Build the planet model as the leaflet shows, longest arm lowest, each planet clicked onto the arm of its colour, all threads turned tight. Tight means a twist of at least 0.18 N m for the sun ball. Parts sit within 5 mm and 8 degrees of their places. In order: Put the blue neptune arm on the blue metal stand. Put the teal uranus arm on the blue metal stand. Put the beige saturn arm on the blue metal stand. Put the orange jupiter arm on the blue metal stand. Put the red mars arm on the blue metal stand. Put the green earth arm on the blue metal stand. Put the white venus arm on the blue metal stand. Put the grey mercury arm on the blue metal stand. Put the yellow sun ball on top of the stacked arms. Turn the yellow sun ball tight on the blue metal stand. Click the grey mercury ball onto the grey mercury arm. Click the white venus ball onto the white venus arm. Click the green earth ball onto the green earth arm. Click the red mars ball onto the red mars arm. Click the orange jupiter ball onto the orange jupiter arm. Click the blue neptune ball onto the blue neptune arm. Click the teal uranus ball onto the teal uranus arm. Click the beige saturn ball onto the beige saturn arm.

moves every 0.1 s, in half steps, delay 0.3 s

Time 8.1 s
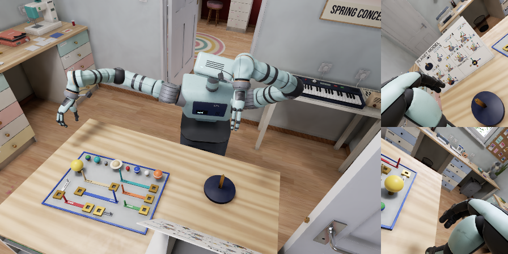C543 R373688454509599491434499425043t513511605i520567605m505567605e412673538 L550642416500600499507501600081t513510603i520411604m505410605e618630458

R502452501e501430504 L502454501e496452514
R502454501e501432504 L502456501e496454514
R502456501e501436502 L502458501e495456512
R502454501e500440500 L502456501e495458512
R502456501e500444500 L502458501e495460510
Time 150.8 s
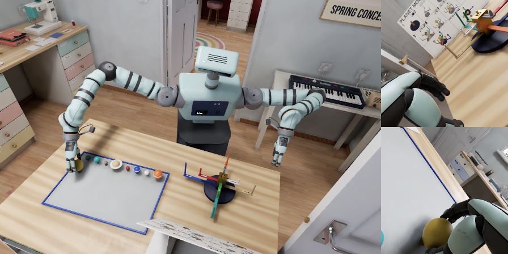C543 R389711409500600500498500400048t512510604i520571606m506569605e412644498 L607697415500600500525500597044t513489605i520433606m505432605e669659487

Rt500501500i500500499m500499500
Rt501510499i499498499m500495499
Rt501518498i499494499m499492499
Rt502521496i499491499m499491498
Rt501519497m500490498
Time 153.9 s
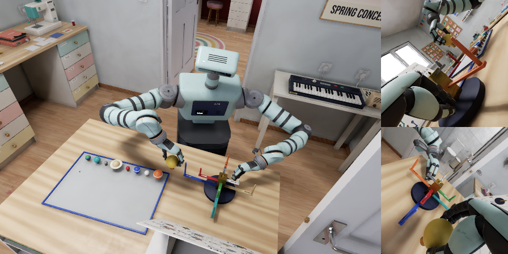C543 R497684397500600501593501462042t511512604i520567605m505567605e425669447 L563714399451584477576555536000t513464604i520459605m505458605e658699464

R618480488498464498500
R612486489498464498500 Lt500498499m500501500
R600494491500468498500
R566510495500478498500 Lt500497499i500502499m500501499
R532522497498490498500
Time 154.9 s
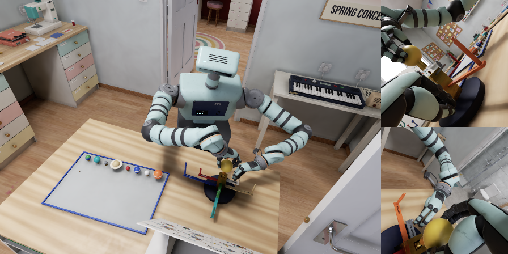C543 R547682391499600501599501517042t511512604i520567605m505567605e471668423 L564714399451584477575555536000t513464604i520458605m505458605e658699464

R500482500
R500474498
R498492500
R498516502
R498516502
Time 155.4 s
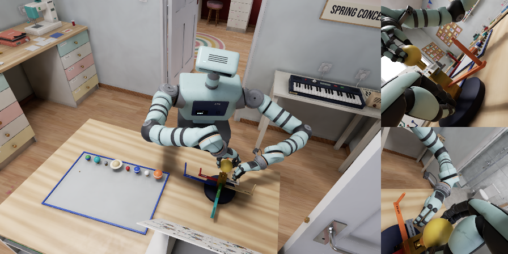C543 R547681391500600501599500517042t513512604i520567605m505567605e472668423 L563714399451584477575555536000t513464604i520458605m505458605e658699464

Lt500497498m500501499
hold
hold
Rt500520496m500489497 Lt500497499i500502500
hold
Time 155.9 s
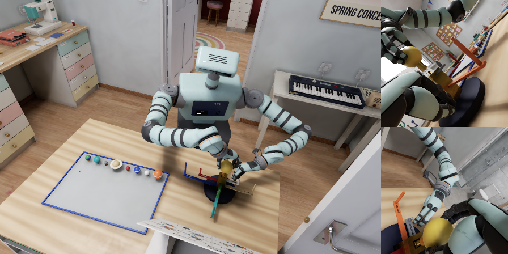C543 R547682391500600501599500517042t513512604i520567605m505567605e472668423 L563714399451584477575555536000t513464604i520458605m505458605e658699464

R496496503
R494496503
L498496502
hold
Li499502499
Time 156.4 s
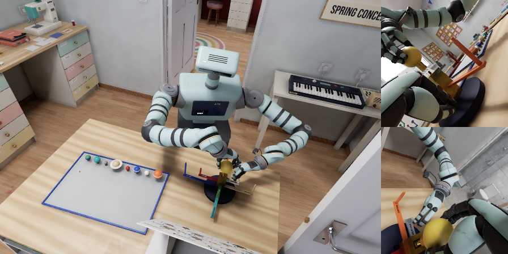C543 R547682391500600501599500517042t512512604i520567605m505567605e471668423 L563714399451584477575555536000t513465604i520458605m505458605e658699464

hold
R497500505
R497504507500500498500
R497506505
R496506503
hold
R498500502
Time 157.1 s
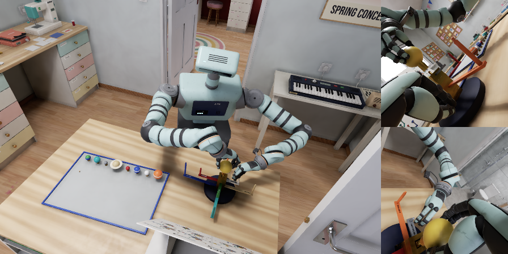C543 R546683391500600500599499517042t512512604i520567605m505567605e470669423 L564714399451584476575555536000t513465604i520459605m505458605e658699464

R500500502
hold
R498500502
R499500504
R499500504
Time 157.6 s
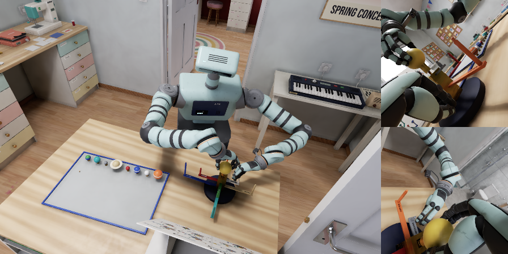C543 R546684391501600501599499517042t512512604i520567605m505567605e470670423 L563714399451584477575555536000t513465604i520459605m505458605e658699464

R496500503
Rt502520496
hold
hold
R498500502 L487502496t501496499
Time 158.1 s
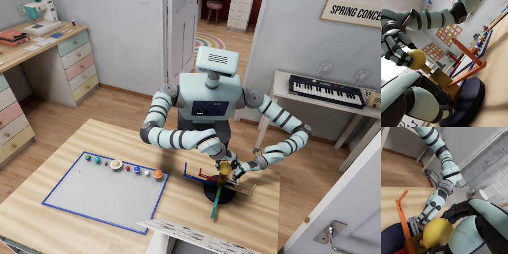C543 R546685391501600500599499517042t512512604i520567605m505567605e470671423 L563714399451584477575555536000t513465604i520459605m505458605e658699464

R498502502 L478508490
R498502502 L476510490
R498500502 L479510493m500502500
R498498502500508500500 L485510496t500497499
R498500502500520500500 L492510499
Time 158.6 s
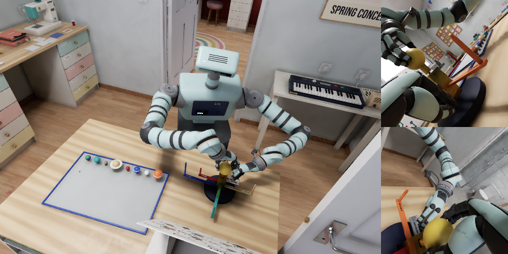C543 R546686391501600500599499517042t512512604i520567605m505567605e470671423 L561715398451584477575555536000t513464604i520458605m505458605e656700462

R498498502500534500500 L496508501
R498498502500548500500 L496512501t501491497i498505498m499504497
R498500500500560500500 L496516501t502486493i497509496m498508495
R498498500500568498500 L496518501t502485493i497510496
R498498500500572498500
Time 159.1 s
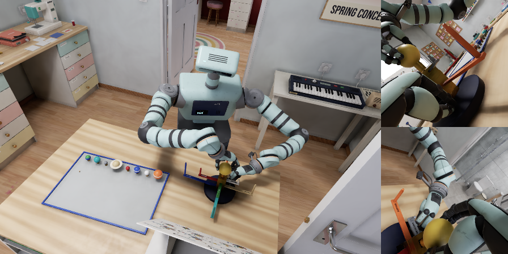C543 R547686391500600500600500502042t511512604i520566605m505567605e467671424 L559718397450584476575555536000t513463603i520458605m506458606e654702460

R498498500500572500500
R498498500500572500500t504519497 Lt503489495m502507498
R498500498500574500500
R498498498500574500500
R498498500500574500500
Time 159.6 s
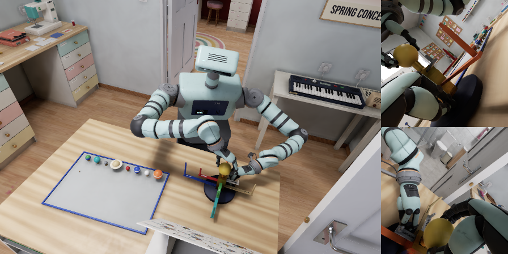C543 R547686392501600500577499436042t511512604i520567605m505567605e460662426 L558719397450583476575556536000t512457601i520459605m502460603e654703460

R500500500500574500500
R500498500500572502500
R498498498500572502500 Lt502497499i498505498m503504499
R498498498498574502500 Lt501504502i499501500m503500501
R498498500498574502500 Lt500504501i500501500
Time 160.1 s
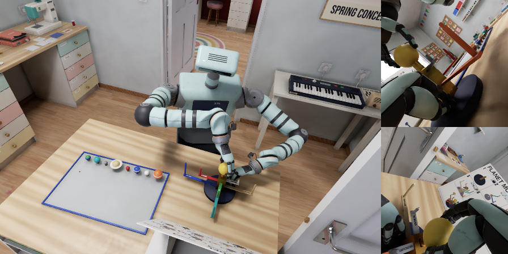C543 R547686391501600500525499403042t513512604i520567605m505567605e467650428 L558718397450583476575556536000t512457601i520459605m502460603e654703460

R498498500500574500500t500520496
R498498498500574500500 Lt500497498i499506498m500504499
R496498499498570500500e577478521 Lt501490495i497509496m499508497
R496498501498562500500 Lt502488495i496510496
R496498501500554500500
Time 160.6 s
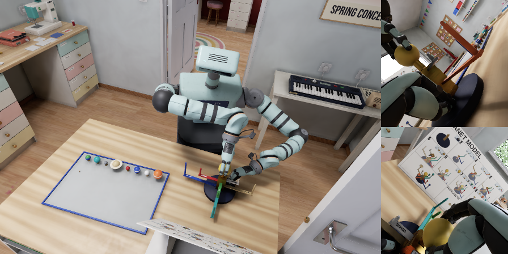C543 R547686391500600500456500410042t513512604i520566605m505566605e485635433 L559719396450583476575556536000t513458602i521457606m505458604e654703460

R498498500500540502500e552492522 Li496508496m500508497
R498498500498524502500 Lt502490495
R496498501498512500500
hold
L498514498
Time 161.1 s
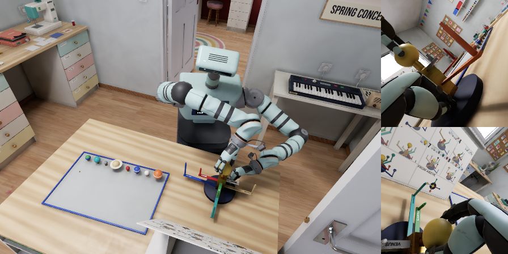C543 R547686391500600500416500446042t513511604i520566605m505566605e502630439 L558719397450583476575556536000t512457601i520460605m503459603e654703460

Lt502497499i499505498m502503499
Rt500516498i499494500m500493499 Lt501505502i501500500m503500501
Rt500505500i500498500m500498500
R494498499502498500500t500499500i500501500m500501500 Lt499505501
R494498499502496498500t500499500i500501500 Lm500501501
R496500501502492498500t500499500i500502500m500502500
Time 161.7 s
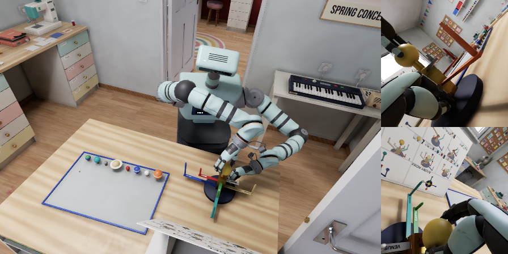C543 R547686391499600499413499451042t513511604i520566605m505566605e504630440 L558719397450583476575556536000t513457602i521459605m504459603e654703460

R496500501505480493500t500499500i500503500m500503500 Li500501500
R496498499508468488500t500496500i500506500m500506500
R493498497514452485500t499495500i500506500m500506500 Lt498504500
R495500495519436483500t499496500 Lm500500502
R497500494527422481500t500499500 Lt497504500i500500499
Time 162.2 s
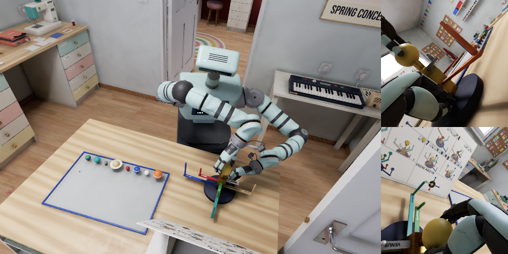C543 R546686391502600501417502444048t513507605i520568605m505568605e500630439 L559719396450583476575556536000t513458601i521458605m505459603e654703460

R499500494533412482500 Li500499500
R501500492538408485500t500501500
R503500493539408493500 Lm500499502
R505502495541408501500 Lt498503501
R506502497537406506500 Lm499499502
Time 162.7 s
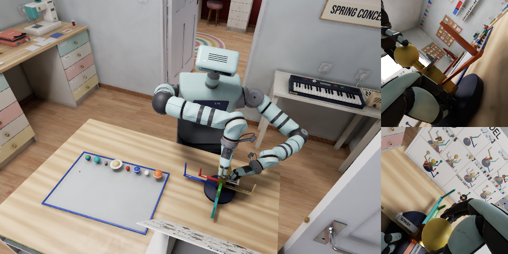C543 R546686391508596527468528410058t513504605i520574605m505574605e481640431 L558718396450583476575555536000t513460601i522459605m504459603e654703460

R506502501521406507500
R507500505507406503500 Lt498504501
R503500508500408500500 Lm500499502
R501498508500408500500
R501498506500406500500
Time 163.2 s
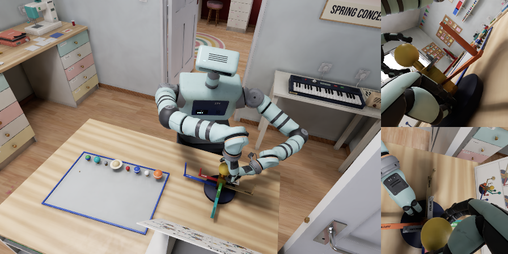C543 R547686390469582549543558431057t513504605i520574605m505574605e490652426 L558718397450583476575555536000t513460600i522458605m504459603e654703460

R501500508500406500500
R500500510500408500500
R497498509500408500500e509528494 Li500501500
R495498509500406500500e501522496
R495500507500408502500e492510499
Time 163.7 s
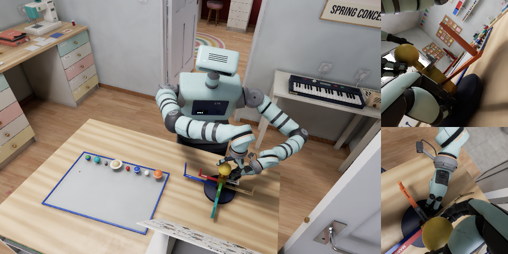C543 R547686391443582507581558491057t513504605i520574605m505574605e495658426 L558719397450583476575555536000t513460600i522458605m504459603e654703460

R493498507500408502500e489498498
R493498507500408500500e481496497
R490498504500408500500e477494498
R490498504500408500500e479492497
R490500502502408500500e474492500 Lm500498503
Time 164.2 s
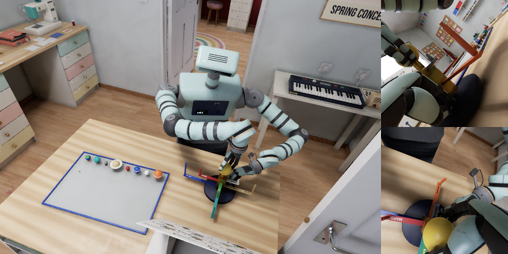C543 R547686391459581459558558557057t513504605i520574605m505574605e493662425 L558719397450583476575555536000t513460600i522458605m504459603e654703460

R490498500502408500500e476494500
R488498500500406502500e476494500
R489500498500406502500e478498500
R491498495500408500500e478498500
R491498495500410500500e480500499
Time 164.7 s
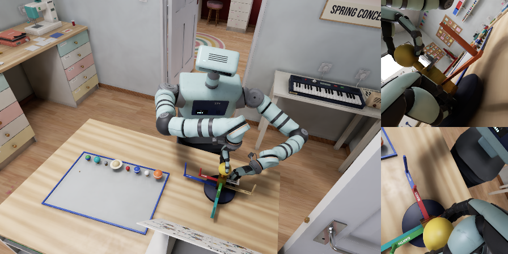C543 R547686392506581442492558581057t513504605i520574605m505574605e486659424 L558718397450583476575555536000t513461600i522458605m504459603e654703460

R491498495500418500500e482498501
R495498495500432500500e488500502 Lm499498502
R495498497500450500500 Lt499503500
R498500498502466500500 Li499501499
R498500498500484500500
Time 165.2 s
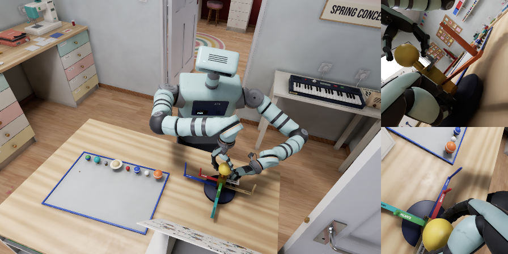C543 R546686391547581466433558547057t513504605i520574605m505574605e479658424 L558718397450583476575555536000t513461600i522458605m504459603e654703460

R498498498500496500500 Lt499503501i499501500
hold
hold
Lt499502501
hold
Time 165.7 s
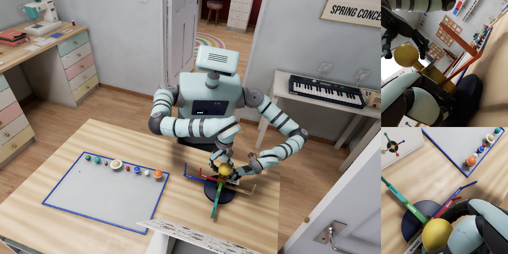C543 R546686391554582481423558527057t513504605i520574605m505574605e479659424 L558719397450583476575555536000t513461600i521458605m503459603e654703460

R498500498 Lt500495499i498504499m500502501
R497500496 Lt501488496i497508497m500505499
Lt501487495i497509496m500506498
Lt502488496
Li497506497
hold
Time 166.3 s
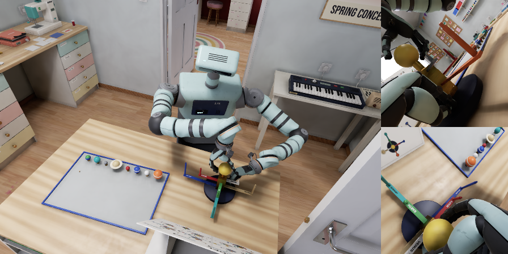C543 R546686391554582481423558527057t513504605i520574605m505574605e479659424 L558718397450583476575555536000t512459600i521460605m503460603e654703460

Rt500505500i500496500m500495500 Lm502505499
R500500500500502500500 Lt502493498i496506497m502505498
R500500500500506500500i500496500m500495500 Lt501501501i497502499m502502500
R498498500500508500500t500504500i500495500m500495500 Lt499508504i499499500m502499501
R498498502500514500500t500504500i500495500m500495500
R498498502500526500500t500499500i500495500m500500501 Lm501500501
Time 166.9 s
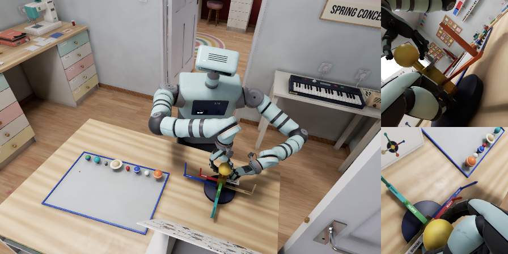C543 R546687391554582481423558528051t513507605i520571605m505571605e479659424 L558718397450583476575555536000t513453599i521461604m503460603e654703460

R501498504500544498500t501500500i499500500m500499500 Lt498508502i500501500
R503498506500564498500t500505500i499499500m500497500 Lm500500502
R503498506500582500500t501510499i499497499m500494498 Li500500501
R505498505500594500500t501512499i500494499m500493498 Lt497507502m499499502
R507498505500602500500 Lt497507502
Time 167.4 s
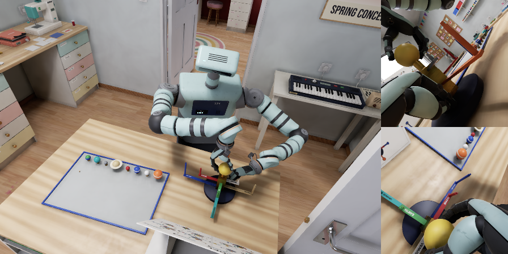C543 R546687391549581469432558544047t513508605i521567606m506569606e479657424 L558719396450583476575555536000t514454600i521459605m505460603e654703460

R509498503500604500500t501510499i499493500m499492499 Li501500500
R508496501500604500500
R510496496500604498500t500510499e533470513 Lt497506501i501499500
R509498494500606498500e533472517
R507498493500604500500e534486510
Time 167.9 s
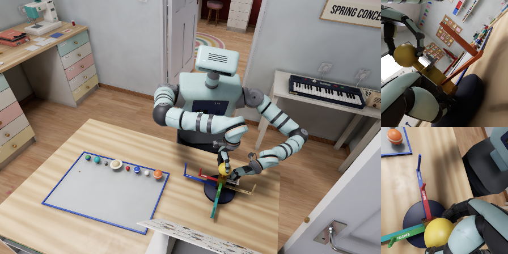C543 R546687391505581442492558581044t513511604i521567605m506568605e484648427 L558718397450583476575555536000t513456600i521460605m504460603e654703460

R507498491500604500500e531506501 Lt496506502i501498501
R504498489498604498500e519518493
R502498488498604498500t496510499e515526493 Lt496506502m500498503
R500498486500604500500e513520496
R498498486500606500500e510514496 Li501498501
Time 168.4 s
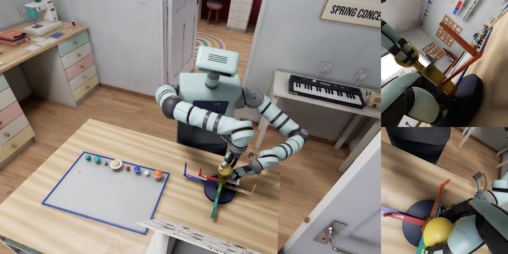C543 R547687391454581465564558551043t515511605i521567606m505568606e493643430 L558718397450583476575555536000t513457599i522460605m504460603e654703460

R494498487498606500500e499508496
R492498487498604500500e493506497
R490498488500604500500i499494499m500495499e491500497 Li501499500
R488498490500604500500e484496499
R486498492500604500500e479490497
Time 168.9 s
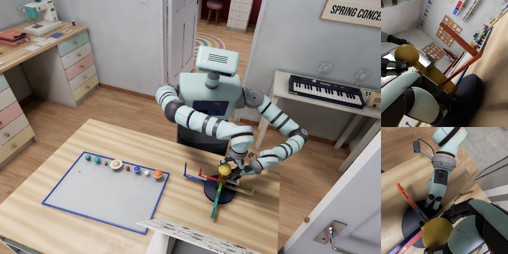C543 R547687391445581520577558473044t514510605i521567606m505567606e494646429 L558718397450583476575555536000t513457599i522459605m504460603e654703460

R485496492500606500500e476482504
R485496494500606500500e474486502 Lt496506501
R486496498500604502500
R484496501500604502500
R486496502500604500500e475478510
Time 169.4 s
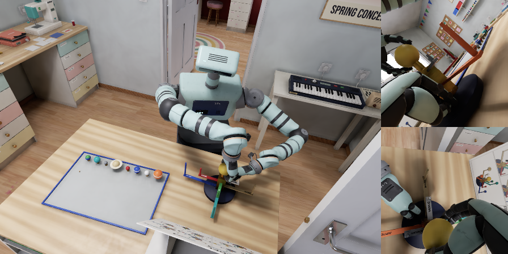C543 R547687390487581557518558421044t512509605i521566606m505566605e489643429 L558718397450583476575556536000t513458599i523458605m504460603e654703460

R487496504500604500500
R487496504502598500500
R491496506502586500500
R493498505500566500500 Lt496504502i499500500
R493498505500546500500t502512499
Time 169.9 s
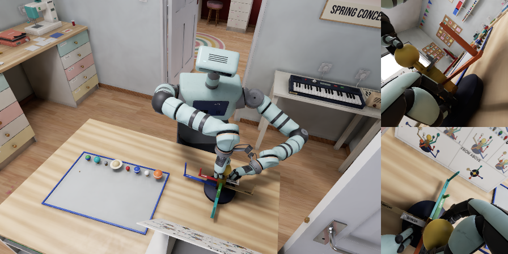C543 R546687390541582541443558442044t511510605i520566605m505567605e482636432 L558718397450583476575555536000t513459598i523458605m504460603e654703460

R494496503502528500500 Li499501500
hold
hold
Rt503512498
R496496501500500500500
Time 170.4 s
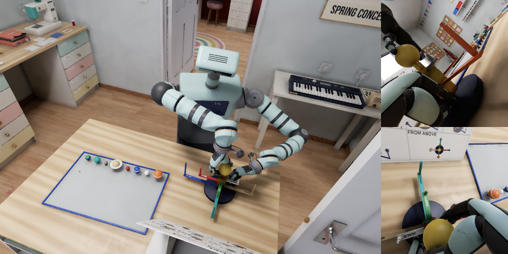C543 R546687391557581513421558482044t511510605i520566605m505567605e482630436 L558718397450583476575556536000t513459599i523458605m504460603e654703460

hold
hold
Rt501506500i499497500m500497500
R496496499500498500500t499500500i500499500m500499500
R496498499500494500500t500499500i500501500m500501500 Li499502499
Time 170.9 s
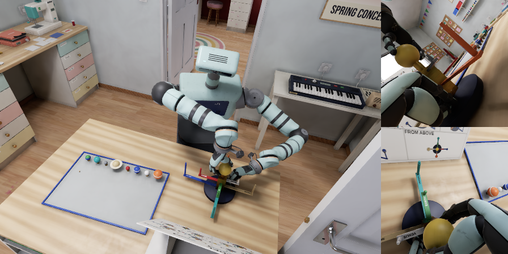C543 R546687391557582512420558483044t512510604i520566605m505567605e482630436 L558718397450583476575555536000t513459599i523458605m504460603e654703460

R496498499502490500500t500499500i500502500m500502500
R498498498502480500500t500498500i500503500m500503500
R499498496500464498500t500498500i500503500m500503500 Li499501500
R499500494500446498500t500495500i500506500m500506500
R499500494500428500500t500496500
R503500493500412500500t500498500m500503500
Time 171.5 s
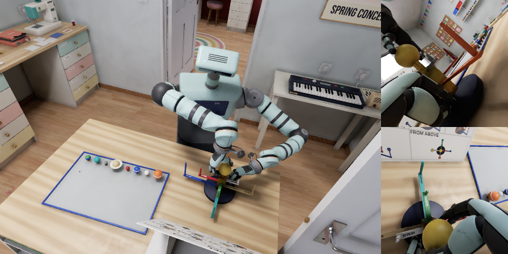C543 R546687391555582517422558476048t512507604i520568606m505569606e482631435 L558718397450583476575555536000t513459599i522459605m504460603e654703460

R505498495500400500500
R508498497500396500500t501501500
R508500497500396498500
R508500499502396498500
R506500501500394500500
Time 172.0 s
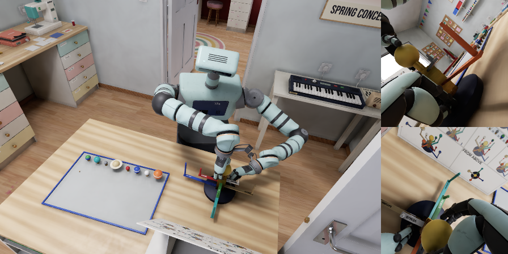C543 R546687390529582550458558430058t512504605i520574606m505574606e483640431 L558718397450583476575555536000t513459599i522458605m504460603e654703460

R507500503500394500500
R505500505500394500500
R505500505500396500500
R503500508500396500500
R503498508500394500500
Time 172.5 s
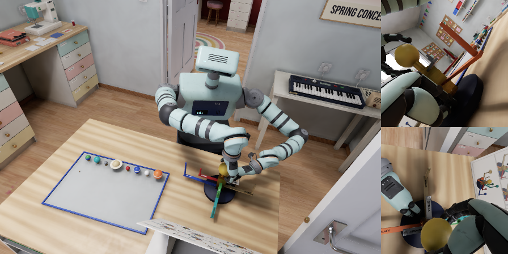C543 R547687390473581552537558427057t513504605i520574606m505574606e490650427 L558718397450583476575555536000t513459599i522458605m504460603e654703460

R502498510502396500500
R498498511500396500500
R495500509500394500500
R495500507500396502500
R495498507500396502500
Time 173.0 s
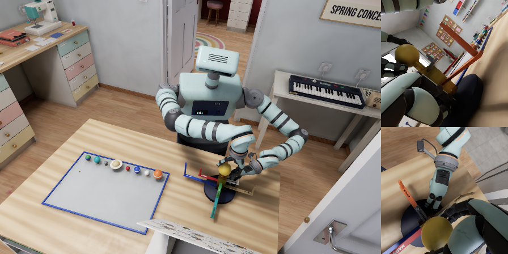C543 R547687390442582505581558493057t513504605i520574606m505574606e495656426 L558718397450583476575555536000t513459599i522458605m504460603e654703460

R491498508500396500500e487510494
R489498506500396500500e477500496
R489500506502396502500e475492498 Li499502499
R490500502502396502500e472490501
R490498500500396500500e473492498
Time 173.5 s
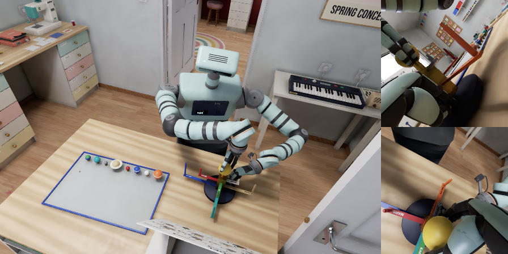C543 R547686391465581453550558564057t513504605i520574606m505574606e492661424 L558718397450583476575555536000t513459599i522458605m504460603e654703460

R490498500500394500500e473496498
R489500496500394500500e472496501
R489498494500398500500e478496500
R491498495500408500500e480496501
R493500495502422500500e488500500
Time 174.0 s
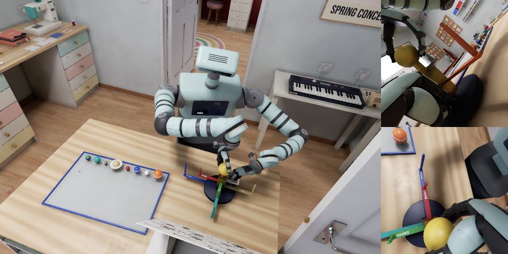C543 R546687391520581445472558576057t513504605i520574606m505574606e484659424 L558718397450583476575555536000t513459599i522459605m504460603e654703460

R495498495500444500500
R497500496500464500500
R498498498500480500500
R498498500
hold
